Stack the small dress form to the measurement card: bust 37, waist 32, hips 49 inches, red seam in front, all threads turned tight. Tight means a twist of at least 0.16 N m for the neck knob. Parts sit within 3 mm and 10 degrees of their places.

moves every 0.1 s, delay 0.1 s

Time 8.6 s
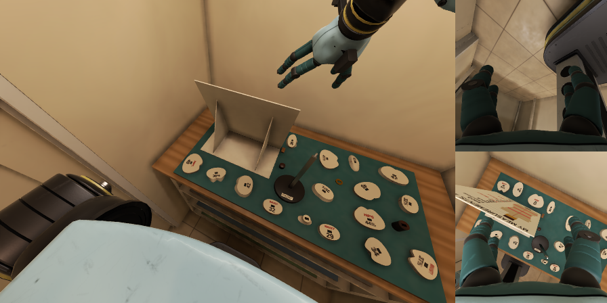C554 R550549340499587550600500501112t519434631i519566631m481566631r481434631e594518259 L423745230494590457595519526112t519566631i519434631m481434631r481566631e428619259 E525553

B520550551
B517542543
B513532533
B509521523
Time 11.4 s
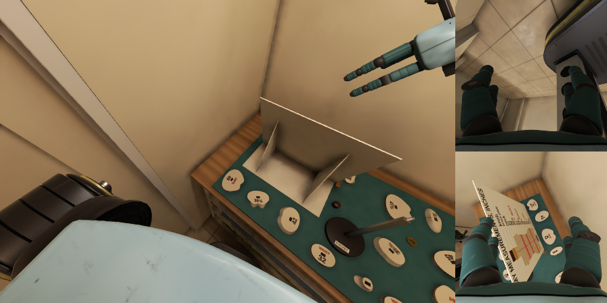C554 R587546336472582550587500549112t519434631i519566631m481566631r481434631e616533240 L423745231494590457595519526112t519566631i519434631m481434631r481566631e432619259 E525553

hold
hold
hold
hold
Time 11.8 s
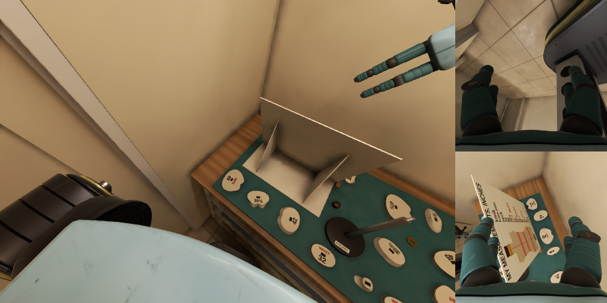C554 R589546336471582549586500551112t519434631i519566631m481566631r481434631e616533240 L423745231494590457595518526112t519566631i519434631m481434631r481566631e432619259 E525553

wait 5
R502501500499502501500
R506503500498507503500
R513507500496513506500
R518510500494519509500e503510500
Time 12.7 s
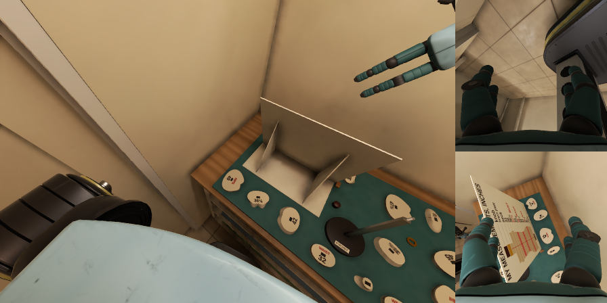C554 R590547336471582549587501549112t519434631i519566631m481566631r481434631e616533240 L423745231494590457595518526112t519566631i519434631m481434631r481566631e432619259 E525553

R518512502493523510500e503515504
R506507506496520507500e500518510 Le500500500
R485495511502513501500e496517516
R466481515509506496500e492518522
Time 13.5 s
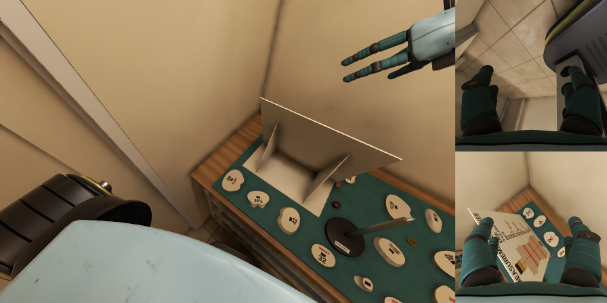C554 R583542343481576562597505523112t519434631i519566631m481566631r481434631e614542248 L423745231494590457595518526112t519566631i519434631m481434631r481566631e432619259 E525553

R484427497533516512500e480537527
R506423487536521520500e478541525
R533423476537528528500e475546523
R565433464537534537500e473550520
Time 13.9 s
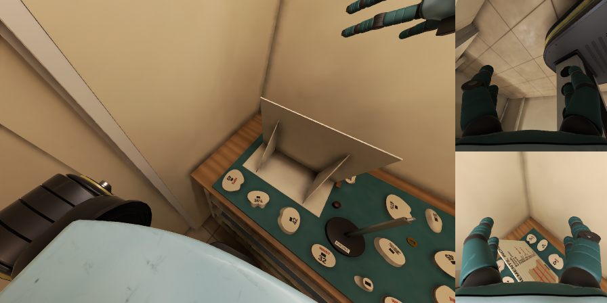C554 R577516343487545588599511509112t519434631i519566631m481566631r481434631e606556259 L423745231494590457595518526112t519566631i519434631m481434631r481566631e432619259 E525553

R598452450535541546500e470553516
R627483435532547553500e468555511
R643516420527550554500e465551509
R654545414516550542500e466537509
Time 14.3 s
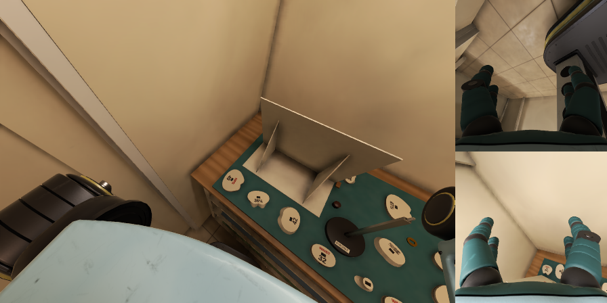C554 R608501328516509598578560482112t519434631i519566631m481566631r481434631e596573263 L423745231494590457595518526112t519566631i519434631m481434631r481566631e432619259 E525553

R661573416499547525500e472521510
R656604422481542514500e478509509
R637636428466533510500e482505508
R608659431457525512500e483504508
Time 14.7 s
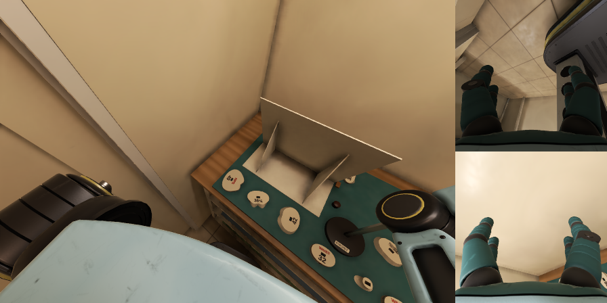C554 R660524302557519580540578453112t519434631i519566631m481566631r481434631e589579266 L423745231494590457595518526112t519566631i519434631m481434631r481566631e432619259 E525553

R578650422455524514500e486500508
R554610406460531513500e492494507
R536564392466538509500e498488506
R522529386471542505500e501485506
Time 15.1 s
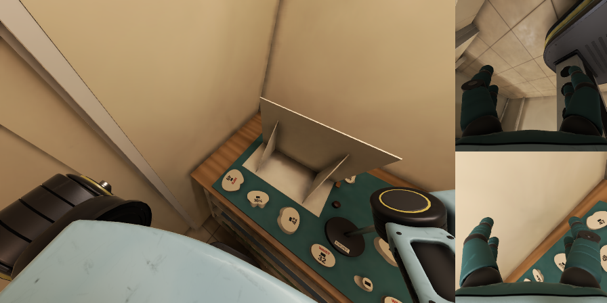C554 R685566280568553550516556419112t519434631i519566631m481566631r481434631e585579267 L422744231494590457595519526112t519566631i519434631m481434631r481566631e431619259 E525553

R510513390473540503500e502485505 Le501500500
R500505400474536502500e502486504
R493500412475531503500e501487504
R489498424478525503500e502489503
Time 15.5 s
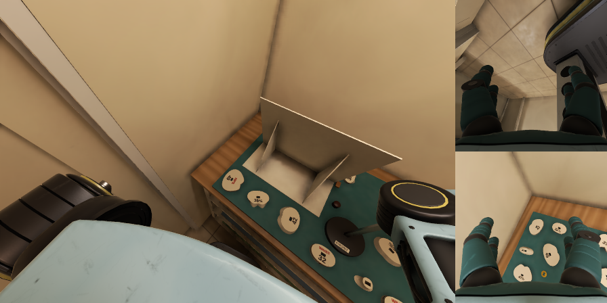C554 R691575244576565500475529408112t519434631i519566631m481566631r481434631e586574269 L423745231494590457595518526112t519566631i519434631m481434631r481566631e431619260 E525553

R488496437481520503500e502490502
R488495449484516503500e502492502
R489494462487512502500e501494501
R492495474490508502500e501496501
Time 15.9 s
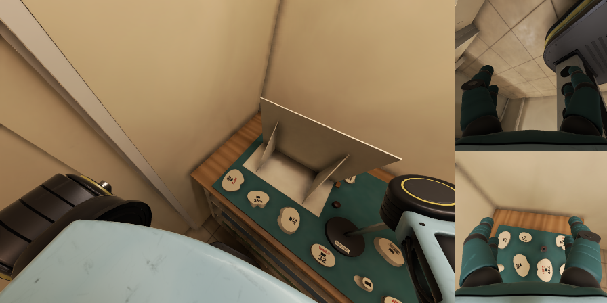C554 R688575220569564465450506413112t519434631i519566631m481566631r481434631e587570270 L423745231494590457595518526112t519566631i519434631m481434631r481566631e431619260 E525553

R495495485
R498496493497502500500
hold
hold
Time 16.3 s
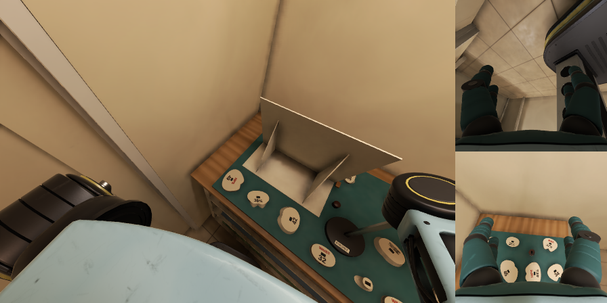C554 R686574215566562457446500416112t519434631i519566631m481566631r481434631e587570270 L423744231494590457595519526112t519566631i519434631m481434631r481566631e431619260 E525553

R499499499
hold
R499501499t500506500i500494500m500494500r500506500
R499510499t500512500i500488500m500488500r500512500
R499523499t500512500i500488500m500488500r500512500
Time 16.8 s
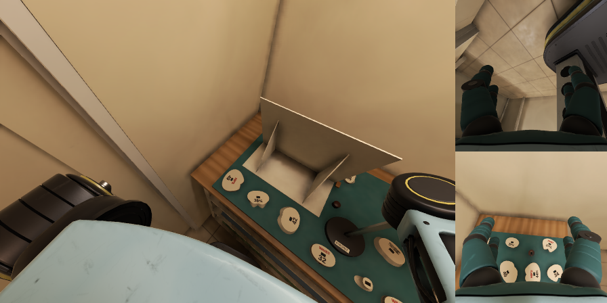C554 R686574215566562457446500416109t519438631i519563631m481563631r481437631e587570270 L423744231494590457595518526112t519566631i519434631m481434631r481566631e431619260 E525553

R499538499t500511500i500489500m500489500r500511500
R500550499t500511500i500489500m500489500r500511500
R499558499t500511500i500489500m500489500r500511500
R499562499t500511500i500489500m500489500r500511500
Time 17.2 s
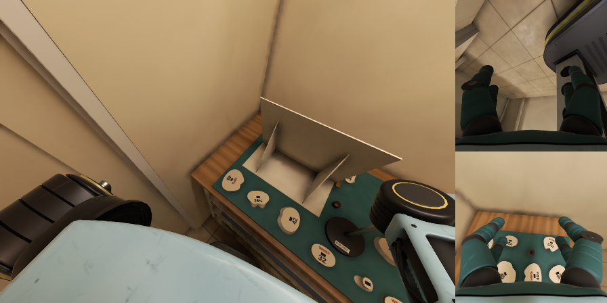C554 R686586215566561457446500416079t519453631i519549632m481549632r481451632e585575270 L423744231494590457595518526112t519566631i519434631m481434631r481566631e431619260 E525553

R499564499t500511500i500489500m500489500r500511500
R499565498t500504500i500489500m500489500r500511500
R499566499t500505500i500496500m500496500r500504500
R499565499i500496500m500496500r500504500
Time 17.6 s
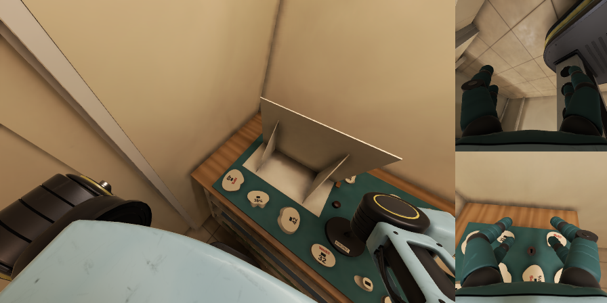C554 R686607215566561457446500416056t519463631i519536632m481536632r481464632e581585267 L423744231494590457595518526112t519566631i519434631m481434631r481566631e431619260 E525553

R499561499t500507499i500491499m500491499r500509499
R498555499t500501499i500499499m500499499r500501499
R498545499i500500499m500500499r500500499
R498535499t500498500i500502500m500502500r500498500
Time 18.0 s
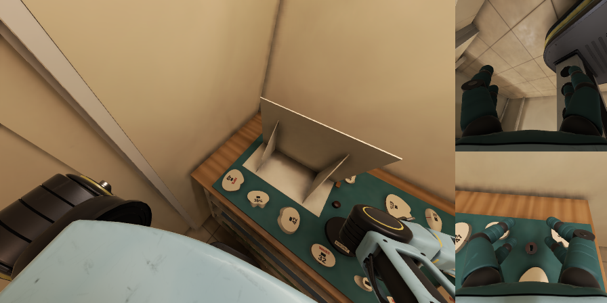C554 R686629215566561457446500416049t519467631i519533631m481533631r481468631e577594262 L423744231494590457595518526112t519566631i519434631m481434631r481566631e431619260 E525553

R499521499
hold
hold
hold
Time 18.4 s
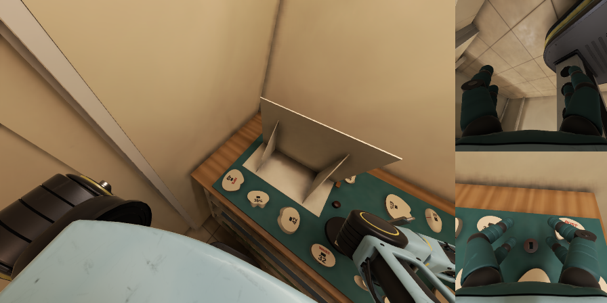C554 R686634215566562457446500416050t519466631i519533631m481533631r481467631e577596261 L423744231494590457595518526112t519566631i519434631m481434631r481566631e431619260 E525553

hold
R499507500
R498516501
R498525501
R498528501
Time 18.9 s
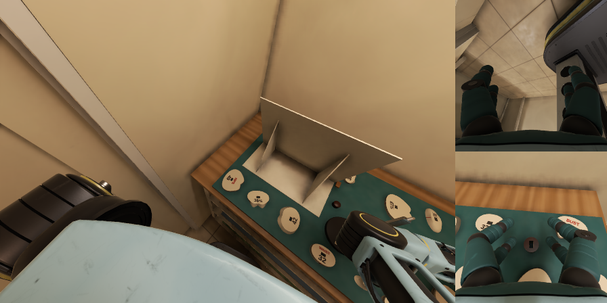C554 R686637215566562457446500416050t519466631i519533631m481533631r481467631e577596260 L423744231494590457595518526112t519566631i519434631m481434631r481566631e431619260 E525553

R499526500
R499521500t500506500i500494500m500494500r500506500
R499514499t500512500i500488500m500488500r500512500
R499508499t500501500i500497500m500497500r500503500
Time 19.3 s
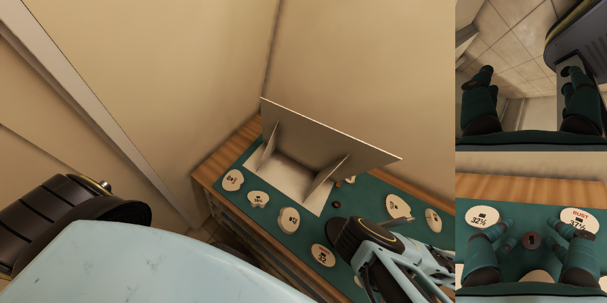C554 R686645215566562457446500416045t519470631i519531631m481531631r481469631e576599258 L423744231494590457595518526112t519566631i519434631m481434631r481566631e431619260 E525553

Rt500505499i500492498m500492498r500508498
Rt500501500i500498500m500498500r500502500
Rt500506500i500493499m500493499r500507499
Rt500503501i500498501m500498501r500502501
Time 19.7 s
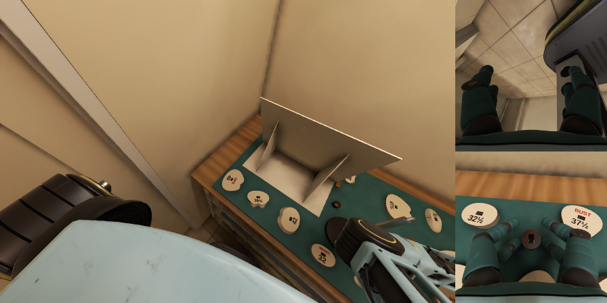C554 R686647215566562457446500416032t519475631i519524630m481524630r481476631e577599258 L423744231494590457595518526112t519566631i519434631m481434631r481566631e431619260 E525553

Rt500501500i500498500m500498500r500502500
Rt500503499i500495498m500493498r500507498
R499498500t500506497i500490496m500488496r500512496
R499496500t500505498i500491497
R499492500
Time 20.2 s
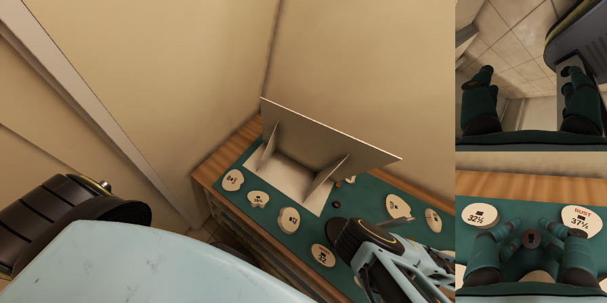C554 R686647215566562457446500416021t519480630i519517629m481522631r481478631e577599258 L423744231494590457595518526112t519566631i519434631m481434631r481566631e431619260 E525553

R500488499
R500486499t500496503i500509504m500500501r500500501
R500486499
R499490499t500497502i500508503
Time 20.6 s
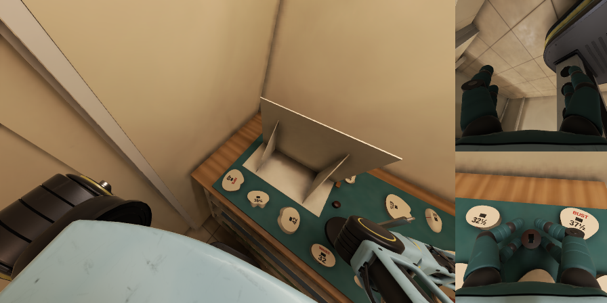C554 R686643215566562457446500416019t519480630i519516629m481523631r481477631e576598259 L423744231494590457595518526112t519566631i519434631m481434631r481566631e431619260 E525553

Rt500499500m500498500
Rr500502500
hold
Rm500498500r500503500
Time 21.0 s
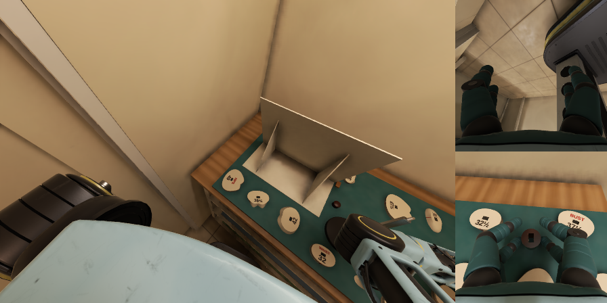C554 R686641215566562457446500416026t519479631i519521631m481523632r481477632e576598259 L423744231494590457595518526112t519566631i519434631m481434631r481566631e431619260 E525553

Rm500497500r500503499
R499497500500498500500r500503499
R499493502500494500500m500497499r500503499
R498488505500488500500r500503499
R497483510500482500500m500496499
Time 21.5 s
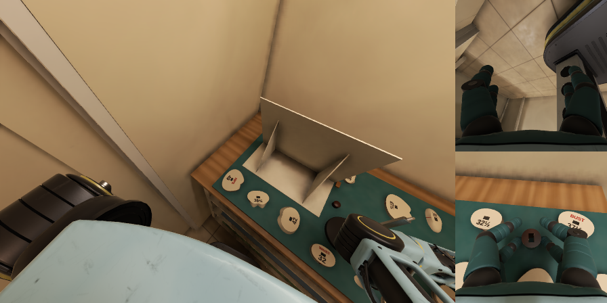C554 R686641216567562459447500415026t519479631i519521631m481523632r481478632e576598259 L423744231494590457595519526112t519566631i519434631m481434631r481566631e431619260 E525553

R495480516500478500500m500496499
R493477521500475499500r500504499
R491477525500474499500
R490476527500473499500m500496498
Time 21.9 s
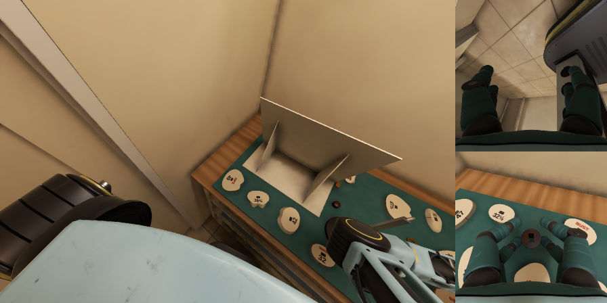C554 R684634221575562476470500405026t519479631i519521631m481522632r481478631e569602257 L423744231494590457595519526112t519566631i519434631m481434631r481566631e431619260 E525553

R488477528501473500500
R487477528501473500500
R486477528501473500500m500496499
R485477527500473499500r500505499
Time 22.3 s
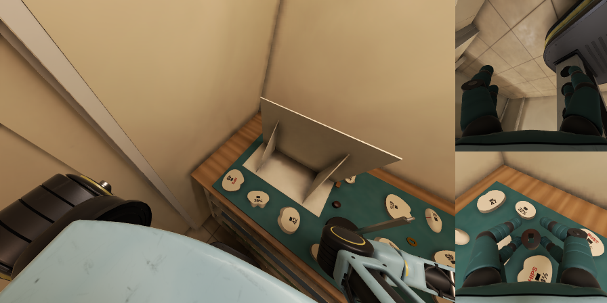C554 R681627231579562499499500400026t519479631i519521631m481522631r481478631e565606253 L423744231494590457595518526112t519566631i519434631m481434631r481566631e431619260 E525553

R483477527500474499500m500495499
R482478526500474500500r500505498
R481478526500474500500
R480478524500473500500
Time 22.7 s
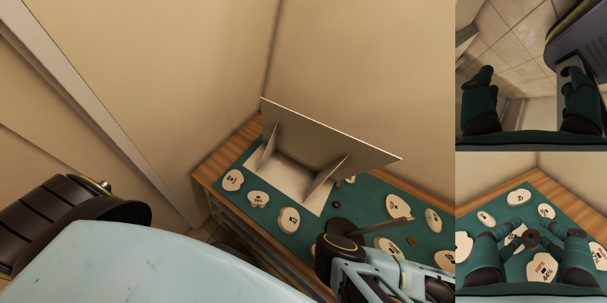C554 R676620239577561519524500403026t519479631i519521631m481522631r481478631e564608251 L423744231494590457595518526112t519566631i519434631m481434631r481566631e431619260 E525553

R480478524501473500500
R479478522501473501500r500505499
R478478521501474501500
R477479520500474501500m500494499
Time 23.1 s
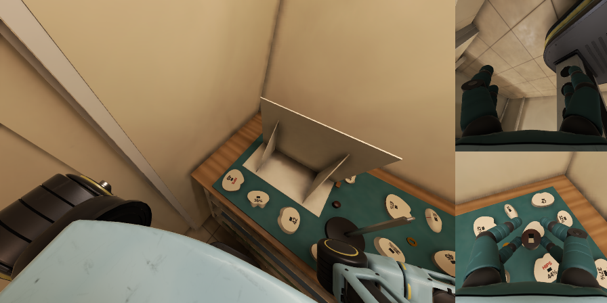C554 R669613248568561540551499414026t519479631i519521631m481522631r481478631e566610248 L423744231494590457595518526112t519566631i519434631m481434631r481566631e431619260 E525553

R476479520500474500500r500506499
R475479519500473500500
R474479518500473501500m500494499
R473480516500473501500
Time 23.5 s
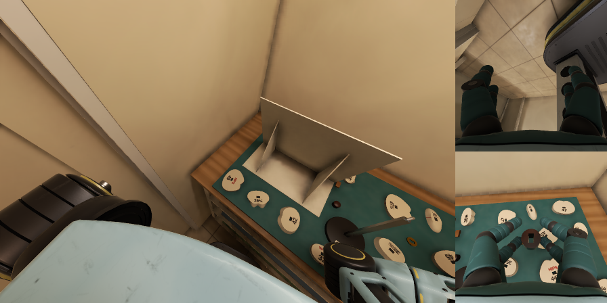C554 R661606255554561558574499432026t519479631i519521631m481522631r481478631e570610246 L423744231494590457595518526112t519566631i519434631m481434631r481566631e431619260 E525553

R473480515500474501500m500494499
R473479514501474500500e520509471
R473479513501474501500e523517446
R471481512500474501500e525519429
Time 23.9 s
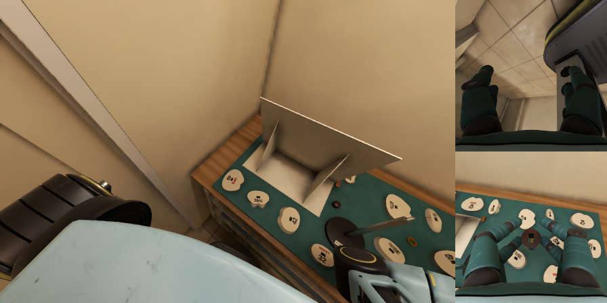C554 R652600261535561571590499456026t519479631i519521631m481522631r481478631e575610244 L423744231494590457595518526112t519566631i519434631m481434631r481566631e431619260 E525553

R470482510500473502500r500507499e526512431
R468483509500473502500e526504440
R468483509500473502500e526498450
R468483508500474501500r500507498e525494458
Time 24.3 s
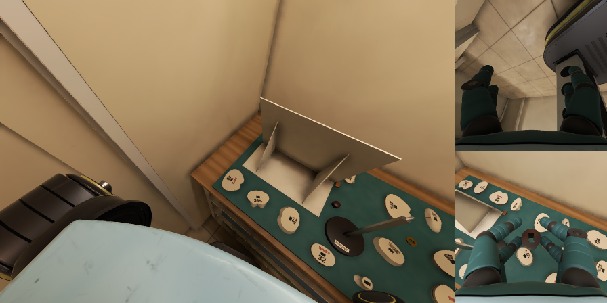C554 R643594265513561578599498484026t519479631i519521631m481522632r481478632e583615223 L423745232494590457595518526112t519566631i519434631m481434631r481566631e432619260 E525553

R468483507500474501500m500493498e524490464
R468483505501474501500e523488470
R469483504501474501500e522486474
R469484503501474501500e522485477
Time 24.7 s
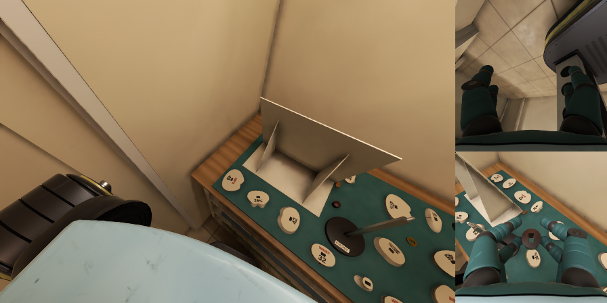C554 R632588268490562578599499513026t519479631i519521631m481522632r481478631e591613211 L423745231494590457595518526112t519566631i519434631m481434631r481566631e431619260 E525553

R470485502500474501500e522483476
R470486501500474501500e522480474
R471487499500474501500e522478473
R472489498500474501500r500507497e522476473
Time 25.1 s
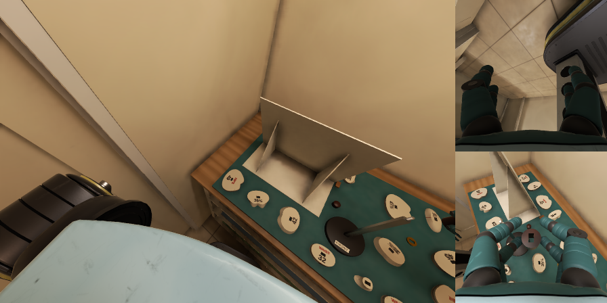C554 R620583269466562571589499545026t519479631i519521631m481522631r481478631e599606201 L423745231494590457595518526112t519566631i519434631m481434631r481566631e432619260 E525553

R474491498500475501500m500493497e521475475
R478494498500476501500m500492497e519475479
R484497498500479501500e516477484
R489500498500483501500r500507498e513482489 Le500500499
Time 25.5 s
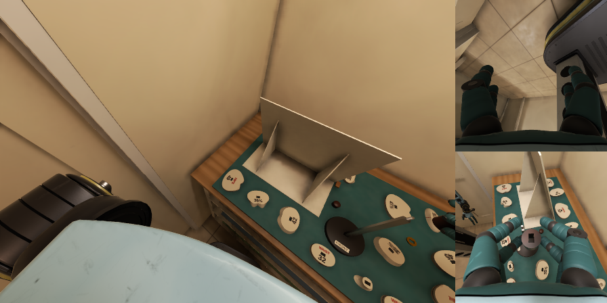C554 R611580268447562558573499568026t519479631i519521631m481522631r481478631e606599194 L423745231494590457595518526112t519566631i519434631m481434631r481566631e432619260 E525553

R494501499500488501500e509487493
hold
hold
hold
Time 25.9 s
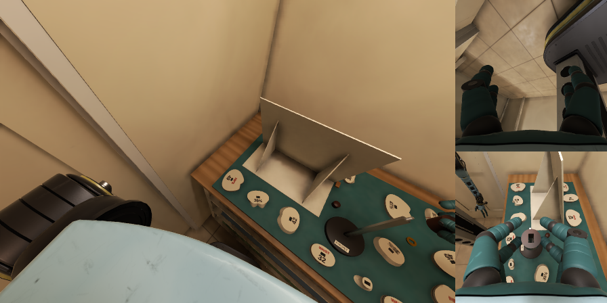C554 R609581267439561551564500577026t519479631i519521631m481522631r481478631e608596192 L423745231494590457595519526112t519566631i519434631m481434631r481566631e432619259 E525553

hold
hold
Rr500508499
R499500500m500492499
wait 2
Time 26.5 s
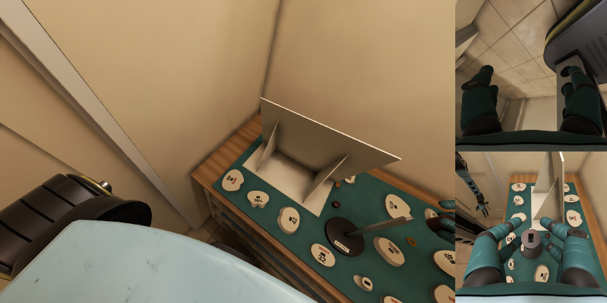C554 R609581267439561550564500577026t519479631i519521631m481522631r481478631e608596192 L423745231494590457595518526112t519566631i519434631m481434631r481566631e432619259 E525553

Rm500492498
hold
R496499502
R492500506e502497497
R488500508500499500500r500509497e503494495
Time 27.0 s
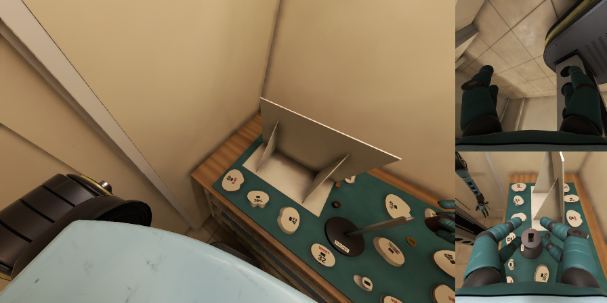C554 R609581268439561550564500577026t519479631i519521631m481522632r481478632e608596192 L423745231494590457595519526112t519566631i519434631m481434631r481566631e432619259 E525553

R486501509m500492497e504492493
R487501508e503492493
R489501507e503492493
R491500506e503492493
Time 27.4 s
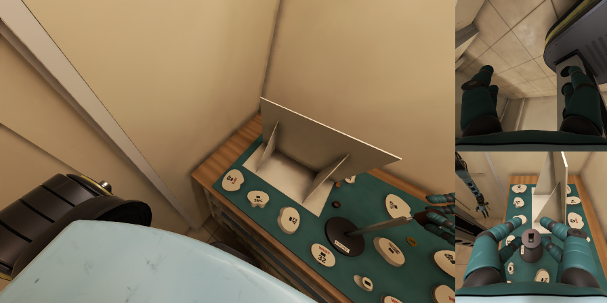C554 R604581271439561550563500578026t519479631i519521631m481522631r481479631e609593189 L423745231494590457595518526112t519566631i519434631m481434631r481566631e432619260 E525553

R493501504e503492493
R496501503e502494494
hold
hold
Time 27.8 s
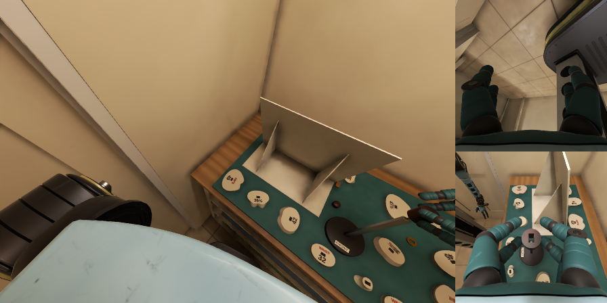C554 R603582272439561550563500578026t519479631i519521631m481522631r481479631e610591188 L423744231494590457595519526112t519566631i519434631m481434631r481566631e431619260 E525553

R499501500
R499503500m500491497
R499506499
R499509499
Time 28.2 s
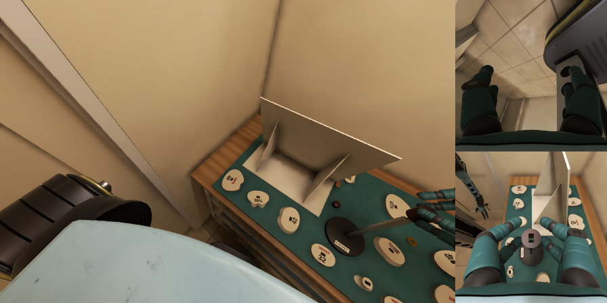C554 R603582272439561550563500578026t519479631i519521631m481522631r481478631e609591187 L423744231494590457595518526112t519566631i519434631m481434631r481566631e431619260 E525553

R499511499
R499512500
R499512500
R499515500m500491498
